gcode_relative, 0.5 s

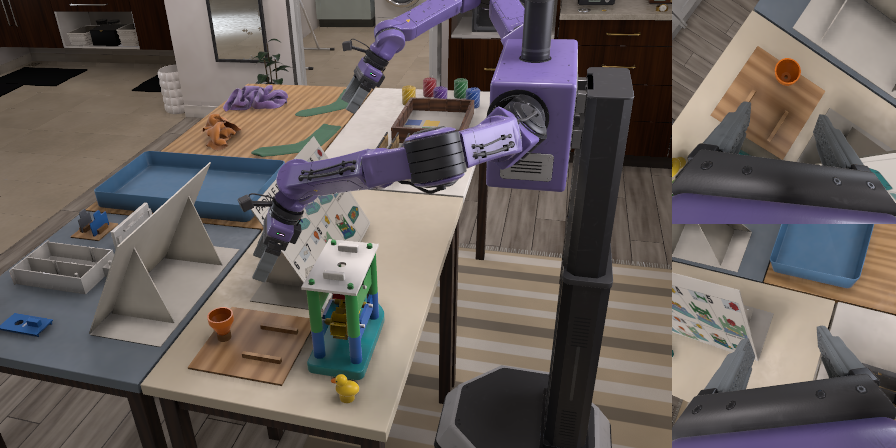R 549 -196 324, 52 25 -82, 44 -90 0, 80. L 565 442 194, 44 20 -87, 39 -92 -1, 80. Base. Camera -3 1512 963, 30 -82 -50, -95 -30 -7

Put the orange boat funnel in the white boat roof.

T2 G91 G1 X69.5 Y23.8 Z-71.2 A2.0 B-4.3 C9.8 S80.4
